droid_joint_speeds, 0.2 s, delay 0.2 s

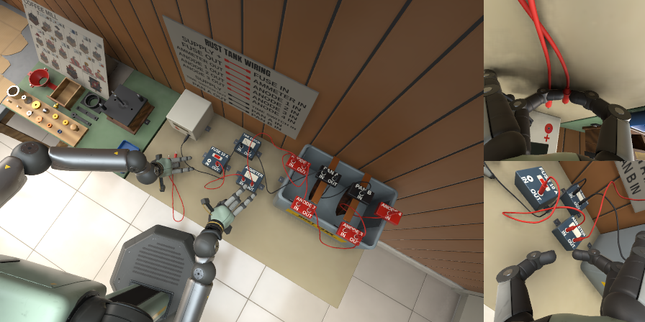R joints -33 11 12 129 -13 -47 61, 446 -333 894, 76 -8 -65, 45 -66 60, 22, tips 0 -21 129, 23 103 129, 0 19 131, -23 103 129. L joints 62 4 -105 72 -54 -44 75, 541 -28 761, 42 2 -91, -24 97 -8, 6, tips 0 16 126, 23 -100 131, 0 -8 129, -23 -90 139. Torso joints 821. Base. Camera 313 -423 1969, 26 8 -96, 26 -96 -1

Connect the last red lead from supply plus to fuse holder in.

[-0.02, -0.01, 0.00, 0.01, 0.01, 0.01, -0.01, 0.77, 0.000, 0.000, 0.000, 0.000, 0.000, 0.000, 0.000, 0.000, 0.000, 0.000, 0.000, 0.000, 0.07, 0.07, 0.16, 0.23, -0.29, -0.08, 0.17, 1.00, 0.000, -0.005, -0.003, 0.000, 0.007, 0.006, 0.000, 0.000, 0.000, 0.000, 0.000, 0.000, 0.001, 0.000, 0.000, 0.00]
